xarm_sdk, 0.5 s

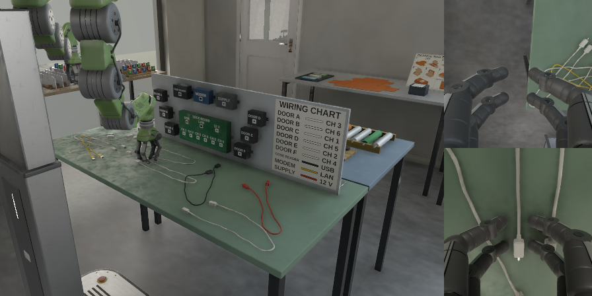R 399 31 16, -1 0 -100, -100 -2 1, 24, tips 18 -20 147, 18 20 147, -18 20 147, -18 -20 147. L 456 687 269, 0 0 -100, 0 -100 0, 23, tips 18 20 146, 18 -20 146, -18 -20 146, -18 20 146. Base. Camera -519 -1181 665, 71 60 -37, 65 -76 0
right.set_servo_cartesian([399.4, 31.0, 16.4, 179.6, 0.0, -88.6])
right.set_gripper_position(161)
right.move_thumb(18.4, -20.1, 146.5)
right.move_index(18.4, 19.8, 146.8)
right.move_middle(-18.4, 19.8, 146.8)
right.move_ring(-18.4, -19.8, 146.8)
left.set_servo_cartesian([456.2, 686.8, 268.7, 179.9, 0.1, 0.0])
left.set_gripper_position(158)
left.move_thumb(18.4, 19.7, 146.4)
left.move_index(18.4, -19.7, 146.3)
left.move_middle(-18.4, -19.7, 146.3)
left.move_ring(-18.4, 19.7, 146.3)
base.move(0.0, 0.0, 0.0)

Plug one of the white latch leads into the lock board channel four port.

right.set_servo_cartesian([398.7, 30.5, 13.1, 179.8, 0.1, -88.6])
right.set_gripper_position(101)
right.move_thumb(18.4, -15.1, 146.5)
right.move_index(18.4, 14.7, 146.6)
right.move_middle(-18.4, 14.7, 146.6)
right.move_ring(-18.4, -14.7, 146.6)
left.set_servo_cartesian([456.1, 686.7, 268.7, 179.8, 0.2, 0.0])
left.move_thumb(18.4, 19.8, 147.2)
left.move_index(18.4, -20.5, 146.9)
left.move_middle(-18.4, -20.5, 146.9)
left.move_ring(-18.4, 20.5, 146.9)
base.move(0.1, 0.1, 0.0)
